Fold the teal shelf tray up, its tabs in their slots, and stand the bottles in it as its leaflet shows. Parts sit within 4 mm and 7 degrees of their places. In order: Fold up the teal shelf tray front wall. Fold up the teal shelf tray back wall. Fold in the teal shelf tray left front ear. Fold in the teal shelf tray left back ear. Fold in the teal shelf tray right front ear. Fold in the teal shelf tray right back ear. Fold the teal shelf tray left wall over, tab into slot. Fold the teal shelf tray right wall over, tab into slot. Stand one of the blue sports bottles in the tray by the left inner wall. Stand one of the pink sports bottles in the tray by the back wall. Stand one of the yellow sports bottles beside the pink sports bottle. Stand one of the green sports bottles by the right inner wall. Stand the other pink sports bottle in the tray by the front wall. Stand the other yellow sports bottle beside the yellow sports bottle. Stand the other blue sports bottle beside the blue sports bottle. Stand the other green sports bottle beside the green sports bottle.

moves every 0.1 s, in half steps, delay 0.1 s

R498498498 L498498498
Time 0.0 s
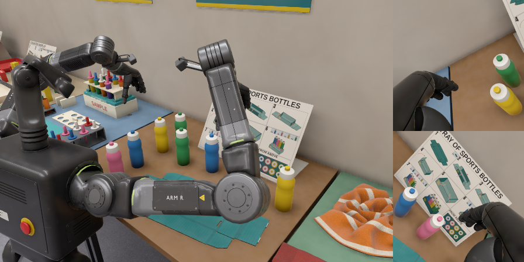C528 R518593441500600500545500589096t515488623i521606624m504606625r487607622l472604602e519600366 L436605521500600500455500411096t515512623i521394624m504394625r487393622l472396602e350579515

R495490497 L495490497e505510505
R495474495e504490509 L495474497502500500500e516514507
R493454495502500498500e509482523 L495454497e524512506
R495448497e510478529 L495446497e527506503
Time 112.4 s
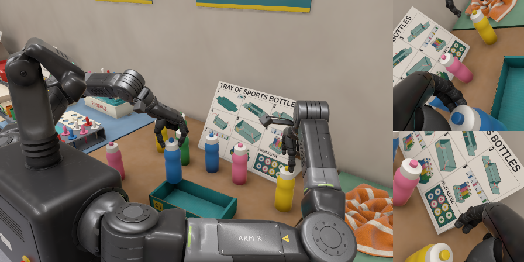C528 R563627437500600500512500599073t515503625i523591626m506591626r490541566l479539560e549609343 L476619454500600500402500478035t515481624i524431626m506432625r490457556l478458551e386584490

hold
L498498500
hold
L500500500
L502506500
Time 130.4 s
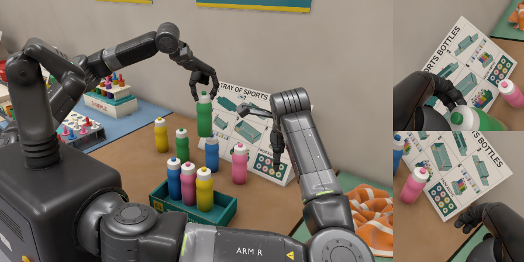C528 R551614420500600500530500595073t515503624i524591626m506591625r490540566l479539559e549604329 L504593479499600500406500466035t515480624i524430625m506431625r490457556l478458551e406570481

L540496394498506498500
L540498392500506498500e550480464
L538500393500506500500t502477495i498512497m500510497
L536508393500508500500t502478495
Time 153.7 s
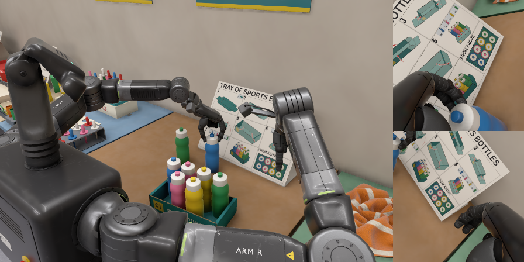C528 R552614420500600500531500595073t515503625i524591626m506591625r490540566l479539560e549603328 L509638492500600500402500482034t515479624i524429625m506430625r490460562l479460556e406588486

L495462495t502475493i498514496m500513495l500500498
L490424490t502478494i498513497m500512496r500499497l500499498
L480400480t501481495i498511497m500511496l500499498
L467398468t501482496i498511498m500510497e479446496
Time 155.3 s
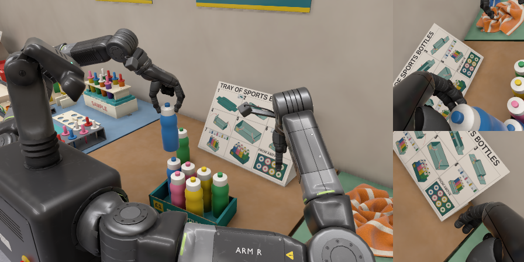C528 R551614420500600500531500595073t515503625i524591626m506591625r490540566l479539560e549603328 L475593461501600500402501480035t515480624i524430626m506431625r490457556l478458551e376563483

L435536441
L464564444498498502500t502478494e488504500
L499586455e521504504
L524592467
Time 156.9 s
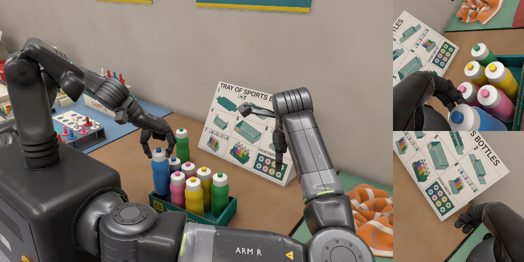C528 R552614420500600500531500595073t515503625i524591626m506591625r490540566l479539560e549603328 L468620441500600500402500479035t515480624i524430626m505431625r490457556l478458551e381568485

L500546500e508518509
L496558501e512524508
L496560501
L496548499
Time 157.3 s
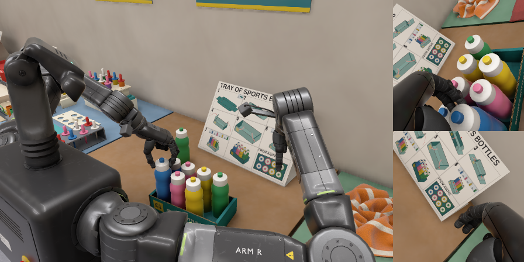C528 R552614420500600500531500595073t515503625i524591626m506591625r490540566l479539560e549603328 L469632441500600500402500479035t515480624i524430626m505431625r490457556l478458551e383571486

L496530499
L498516498
hold
hold
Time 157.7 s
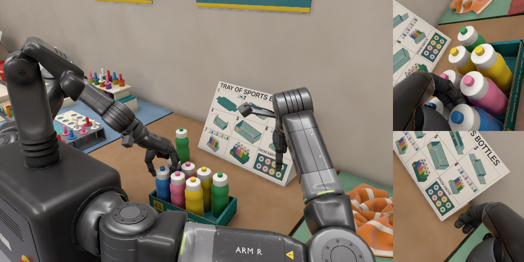C528 R552614420500600500531500595073t515503625i524591626m506591625r490540566l479539560e549603328 L469637441500600500402500479035t515480624i524430626m505431625r490457556l478458551e385576488

L496500501t502476494
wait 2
Lt501477494m501510497
Lt501489498i499506499m500505499
L498498498t500501500i500499500m499500500
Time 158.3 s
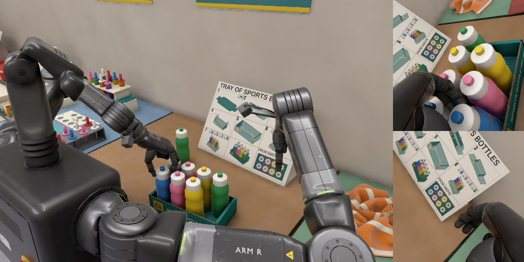C528 R552614420500600500531500595073t515503625i524591626m506591625r490540566l479539560e549603328 L469638441500600500402500479035t515480624i524430626m506431625r490457556l478458551e385576488

Lm499499500
L498496500t500501500i500498500m500498500
Lt500501500i500498500m500498500
L498488500t500503500i500497500m500497500
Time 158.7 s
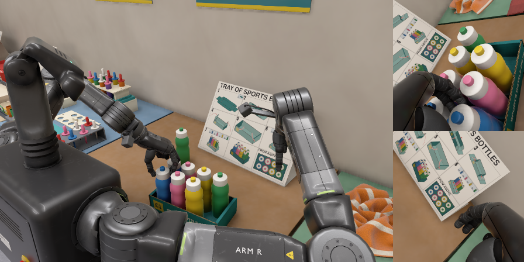C528 R552614420500600500531500595073t515503625i524591626m506591625r490540566l479539560e549603328 L469638441500600500402500479039t515482624i524428626m505429625r490457556l478458551e385576488

L496456501t500507500i500491500m501490500r500502503l500500502
L498424509500498500500t500512500i500487500m501486500r500502506l501502505
L505426538t500513500i500485500m501485500r500502506l500501503
L512450571t500508500r500500502l501502504e461492498
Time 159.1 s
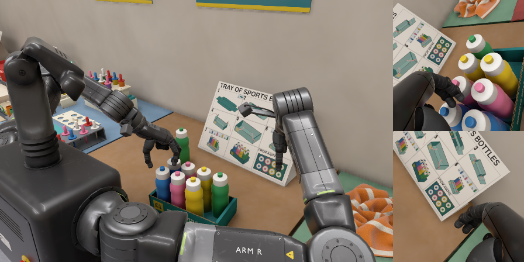C528 R552614420500600500531500595073t515503625i524591626m506591625r490540566l479539560e549603328 L469627443500600500402500478061t515492624i524416626m506417626r490460560l478459555e383572487

L517480599r500500502e464512503
L520496610r500500502l501501503
R498496500 L520506610500498500500l500500502
L520508610r500500502l500500502
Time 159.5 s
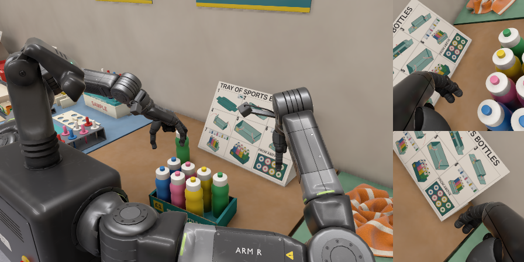C528 R552614420500600500531500595073t515503625i524591626m506591625r490540566l479539560e549603328 L472624460500600500402500478073t515498624i524409626m506410626r490460563l479461558e376574487

L519508608r500500502
L519506608e503520506
L519506606e509516504
L519506606502498498500e517516505
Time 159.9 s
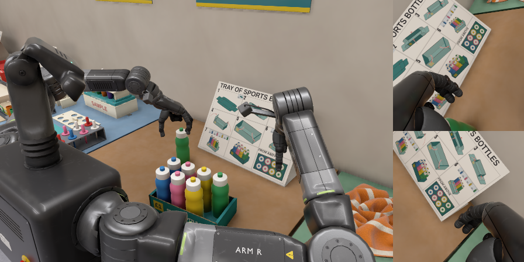C528 R552614420500600500531500595073t515503625i524591626m506591625r490540566l479539560e549603328 L477626483499600500403499477073t515498624i524409626m506410626r490460566l479461560e375579489

L517508599e519518504
L514502583
L507502547500498500500
hold
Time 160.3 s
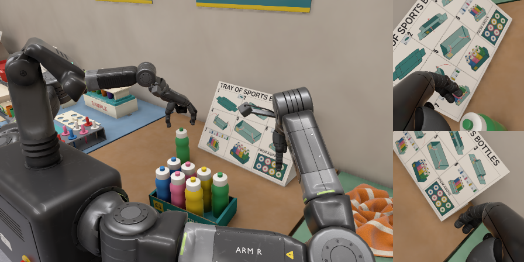C528 R552614420500600500531500595073t515503625i524591626m506591625r490540566l479539560e549603328 L481627505500600500403500476073t515498624i524409626m506410626r490460566l479461560e379583490

hold
hold
hold
hold
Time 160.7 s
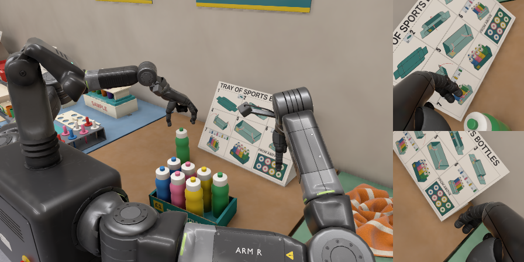C528 R552614420500600500531500595073t515503625i524591626m506591625r490540566l479539560e549603328 L481627506500600500403500476073t515498624i524409626m506410626r490460566l479461560e380583490

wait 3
L497506496t500495500i500504500m500506500
L497516496t500489500i500509500m500511500
L497532496t500489500i500510500m500512500
L498538498t500489500i500510500m500512500
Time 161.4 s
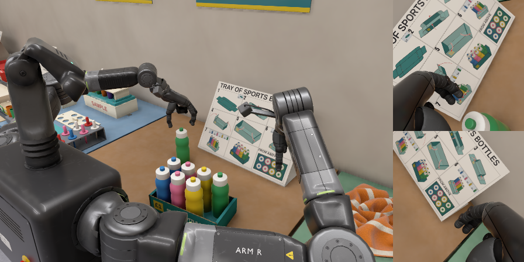C528 R552614420500600500531500595073t515503625i524591626m506591625r490540566l479539560e549603328 L481629505500600500403500476063t515493625i524413626m506416626r490460566l479461560e380584490

L498538498t500490500i500511500m500512500
L498530498t500490500i500512500m500506500
L498520498t500492500i500507500m500505500
L498512498t501495499i499504499m500505498
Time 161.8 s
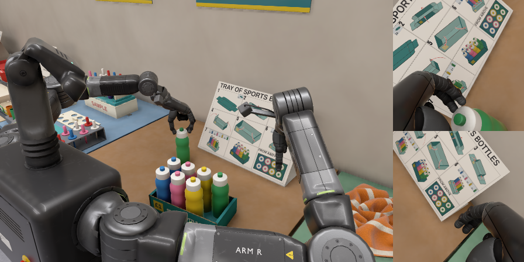C528 R552614420500600500531500595073t515503625i524591626m506591625r490540566l479539560e549603328 L481636505500600500403500476040t515482625i524426626m506429626r490460566l479461560e379587491

L498506500t502480495i498510497m500512496r500500498l500500498
L498506500t504467489i498516495m499518493r500500497
Lt504466488r500500497l501500497
Lt503465488i498517495m500519493r500500497
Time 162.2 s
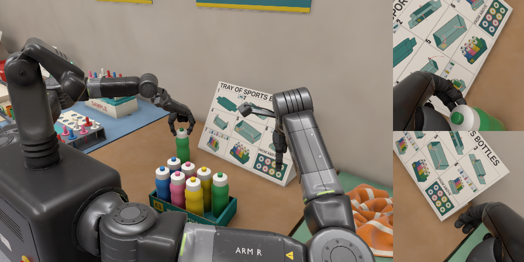C528 R552614420500600500531500595073t515503625i524591626m506591625r490540566l479539560e549603328 L481638505500600500403500475035t515480624i524430625m506430625r490460565l479461559e379588491

Lt503467489r500500497l501499498
Lt503469490i498516496m500517494r500500497l501500498
L497498496t502473492i498514497m499515495r500500497l500500498
L498464492t502475493i498512497m499514495l500500498e499478496
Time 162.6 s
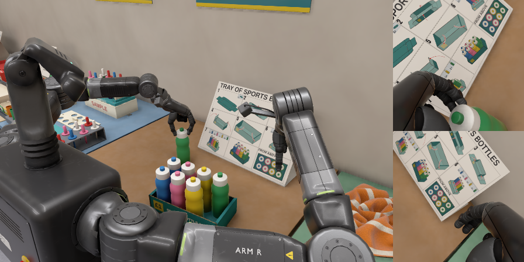C528 R552614420500600500531500595073t515503625i524591626m506591625r490540566l479539560e549603328 L481638506500600500403500475034t515480624i524430625m507431625r490460560l479460555e379588491

L503424483500502500500t502477494i498511497m500513496r500499498l500500498e503462493
L509398464t501480496i498510498m500512497r500499498l500499498e509452492
L511404443t501486497i499507498m500509497l500499498e514454489
L515404432m500509497r499499499e518450486
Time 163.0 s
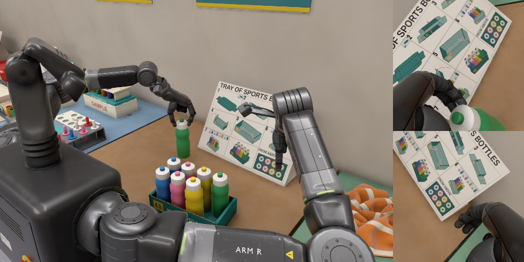C528 R552614420500600500531500595073t515503625i524591626m506591625r490540566l479539560e549603328 L482624500500600500403500476035t515481624i524430625m506431626r490459557l479460552e380582490

L516414427i499506499l500499499e521450484
L518416425t500482496i499507498m500509497r500498499e525448481
L517416421500502500500t501479496i499509498m500511497
L514426416t501479495m500511496
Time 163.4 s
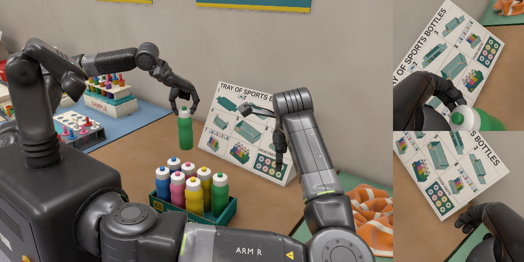C528 R552614420500600500531500595073t515503625i524591626m506591625r490540566l479539560e549603328 L486608487500600500403500476035t515481624i524430625m506431626r490458556l478459551e384571486

L514436407t501478495
L515452401t501479495i498509498
L514466395e533460473
L512480394e533458469
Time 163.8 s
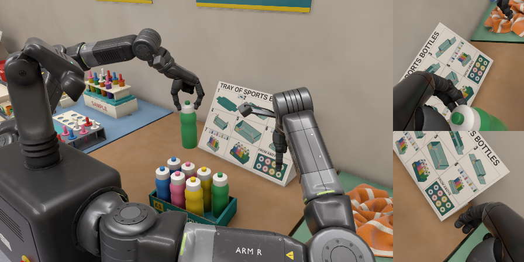C528 R552614420500600500531500595073t515503625i524591626m506591625r490540566l479539560e549603328 L490594466500600500403500477035t515481624i524430625m507431626r490457556l478458551e391562482

L511490390500502500500
L511496388
L509498390
L509498388e544464457
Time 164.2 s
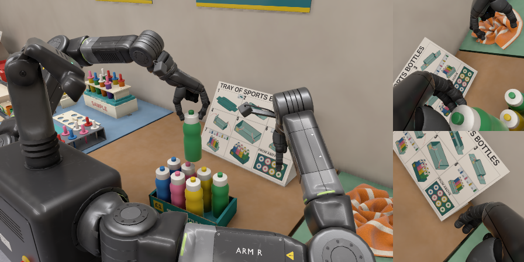C528 R552614420500600500531500595073t515503625i524591626m506591625r490540566l479539560e549603328 L494592443500600500403500478035t515481624i524430625m507431626r490457556l478458551e398554475

L510498386e547462450
L511498388e550464445
L512504394e552472445
L517532411500502498500e554486453
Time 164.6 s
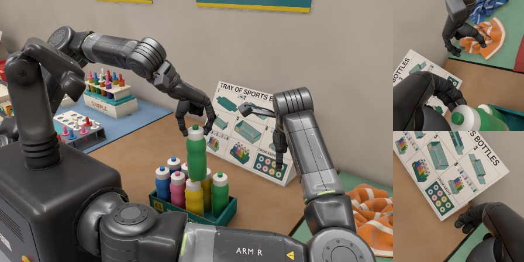C528 R552614420500600500531500595073t515503625i524591626m506591625r490540566l479539560e549603329 L497593420500600500403500478035t515481624i524430625m507431626r490457556l478458551e408546465

L523560440e553506467
L524586485t501478495m499512496e544526493
L524594520e533538512
L521588533t501475493i499511497m499513495e524538520
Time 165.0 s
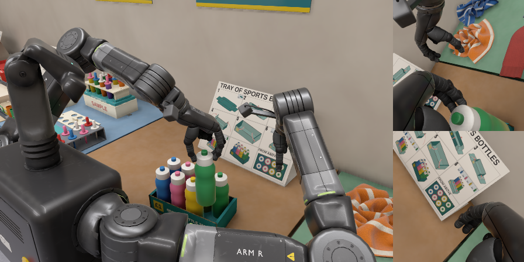C528 R552614420500600500531500595073t515503625i524591626m506591625r490540566l479539560e549603329 L502606411500600501402500478035t515481624i524430625m506431626r490457556l478458551e419547459

L514572530t501472493i499512497m500514495e520534517
L507540517500502500500t501471492i498513497m500515494e512520510
L501514506t501475493i498511497m500514495
hold
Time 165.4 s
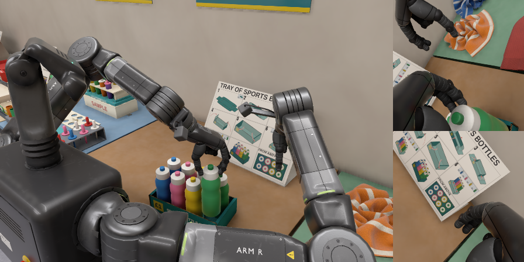C528 R552614420500600500531500595073t515503625i524591626m506591625r490540566l479539560e549603329 L505619416500600500402500479034t515480624i525431625m506431626r490457556l478458551e422553462

Lt501476494m500513495
Lt501477495i498510498
Lt501482497i499507499m500510497
hold
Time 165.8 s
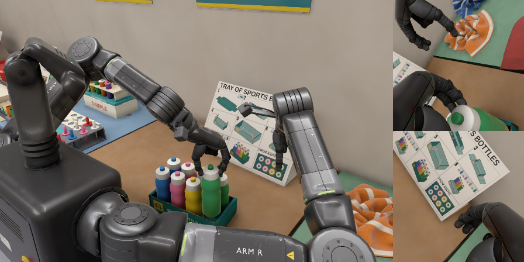C528 R552614420500600500531500595073t515503625i524591626m506591625r490540566l479539560e549603329 L505619416500600500402500479035t514481624i524431625m506431626r490457556l478458551e422554462

L496496501t501482496
Lt501483496
Lt501484497i499506499m500509497
hold
Lm500510497
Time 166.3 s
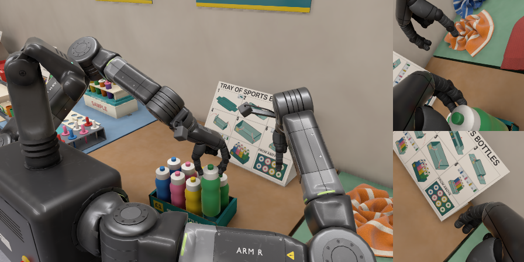C528 R552614420500600500531500595073t515503625i524591626m506591625r490540566l479539560e549603329 L505619416500600500402500479035t514481624i524430626m506431626r490457556l478458551e422553463

L497500505i499507498
L495506515
L496518519
L496532511
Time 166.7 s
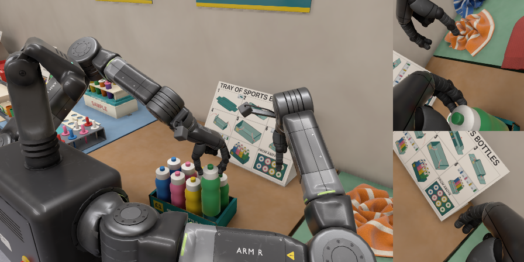C528 R552614420500600500531500595073t515503625i524591626m506591625r490540566l479539560e549603329 L505620417500600500402500479035t515481624i524430625m506431626r490457556l478458551e422554463

L496546501t501482496
L498558498
L498558498m500510496
L496548499e516518499
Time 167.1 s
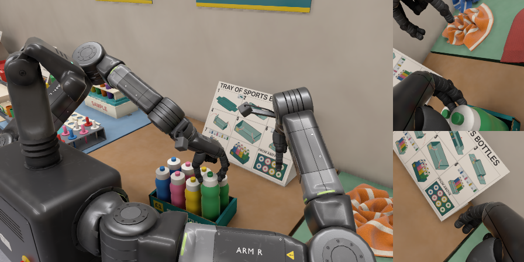C528 R552614420500600500531500595073t515503625i524591626m506591625r490540566l479539560e549603329 L505629419500600500402500479035t515481624i524430625m506431626r490457556l478458551e424558465

L496530501i498507498
L496516501t501481496i498508498
L498506498
Lt502480495m500511496
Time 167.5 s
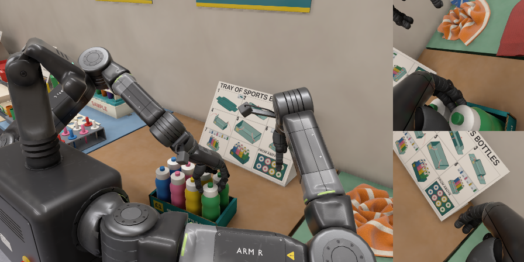C528 R552614420500600500531500595073t515503625i524591626m506591625r490540566l479539560e549603329 L505637419500600500402500479035t515481624i524430625m506431626r490457556l478458551e426561466

hold
Lt501479495
Li499509498
Lt501480496i499508499
Lt500491499i499504500m500505499
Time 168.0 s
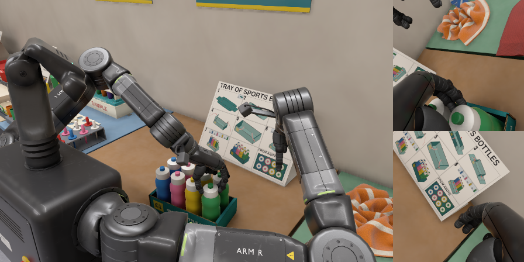C528 R552614420500600500531500595073t515503625i524591626m506591625r490540566l479539560e549603329 L505637418500600500402500479035t515481624i524430625m506431625r490457556l478458551e426562465

L496498501t500501500i499500500m500499500
L496496501t500501500i500499500
Lt500501500i500498500m500498500
L498494498t500501500i500498500m500498500
L498494498t500503500i500496500m500496500
L496466501500496500500t500508500i500490500m500489500r500500503l500500503
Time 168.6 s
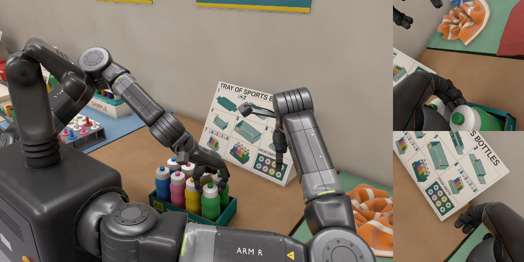C528 R552614420500600500531500595073t515503625i524591626m506591625r490540566l479539560e549603329 L505637419500600500402500479041t515483624i524428626m506428626r490457556l478458551e426561466

L495428505500494500500t500512500i500485500m500485500r500501504l500501503
L479416529500492498500t500512500i500486500m500485500r500502507l501502506e454458505
L454436558500490500500t500507500r500501504l500501503
L437462582500488500500r499500503l500500503
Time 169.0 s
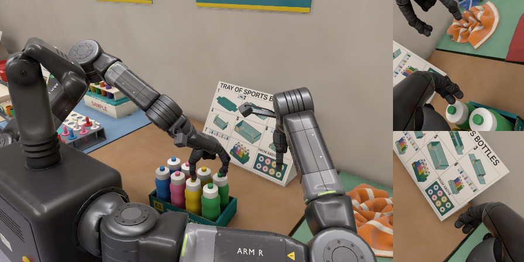C528 R552614420500600500531500595073t515503625i524591626m506591625r490540566l479539560e549603329 L502624422500600500403500475070t515496625i524411626m507411626r490459562l479460556e421556466

L430480591500490500500r500500502l500500502
L429488595500492500500r500500502e405508545
L431490593500492502500e405510537
L430488591500490500500r500501501l501500501e402514531
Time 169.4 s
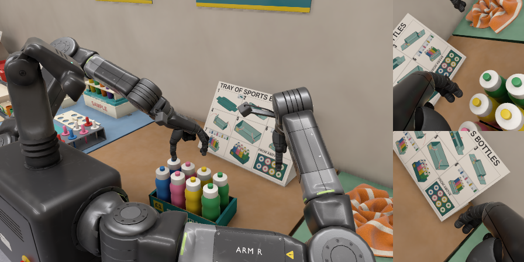C528 R552614421500600500531500595073t515503625i524591626m506591625r490540566l479539560e549603329 L488620441501600500405501468073t515498625i524410626m506409626r490459565l478460558e401555475

L429490594500490500500r500501501e400524530
L429488594500490500500l500501501e400524522
L429490595500490502500e405526515
L429488595500492502500e406532510
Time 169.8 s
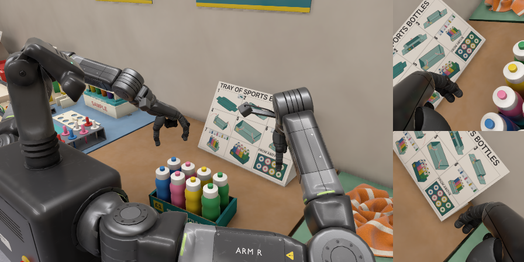C528 R552614420500600500531500595073t515503625i524591626m506591625r490540566l479539560e549603328 L475618458501600500408501462073t515498625i524410626m506409626r490460566l479461559e380560481

L429490594500492500500e409538506
L431490593502490500500e414536501
L431488593502490500500e422534495
L431488593500492500500e429534492
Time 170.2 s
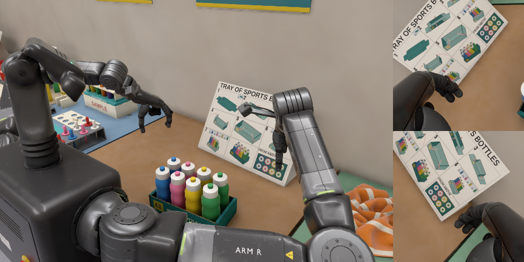C528 R552614420500600500531500595073t515503625i524591626m506591625r490540566l479539560e549603328 L459616480501600500411501455073t515498625i524410626m506409626r490460566l478461560e360567482

L429490594500492502500e435536490
L430490591500490502500e445532488
L434488588500490500500e455528488
L445490574500492500500e466522490
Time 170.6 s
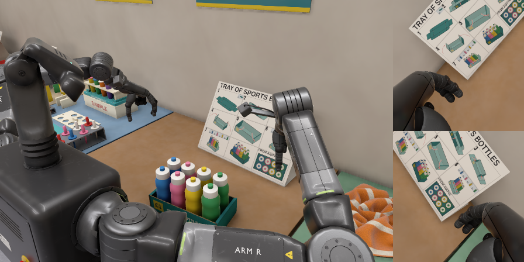C528 R551614420500600500531500595073t515503625i524591626m506591625r490540566l479539560e549603328 L445615499500600500414500450073t515498625i524410626m506409626r490460566l478461560e346574480

L459492553502494500500e478516494
L477496529e489506496
L490496510
hold
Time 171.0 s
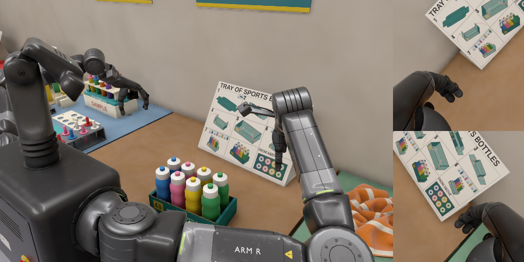C528 R551613420500600500531500595073t515503625i524591626m506591625r490540566l479539560e549603328 L437614510501600500415501447073t515498625i524410626m506409626r490460566l478461560e341578478

L500498498
hold
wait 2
L501500496
hold
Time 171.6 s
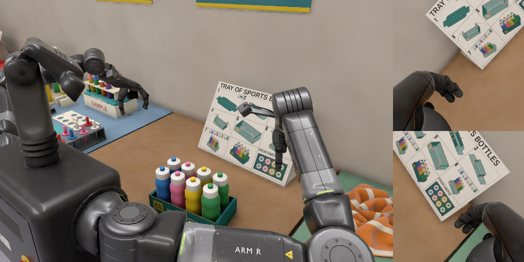C528 R551614420500600500531500595073t515503625i524591626m506591625r490540566l479539560e549603328 L437613510500600500415501447073t515498625i524410626m506409626r490460566l478461560e341578478

hold
hold
hold
hold
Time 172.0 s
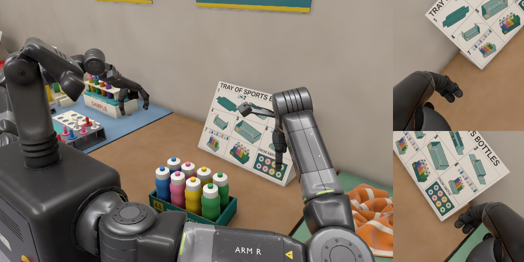C528 R551614420500600500531500595073t515503625i524591626m506591625r490540566l479539560e549603328 L437614509500600500415501447073t515498625i524410626m506409626r490460566l478461560e341578478

hold
hold
hold
hold
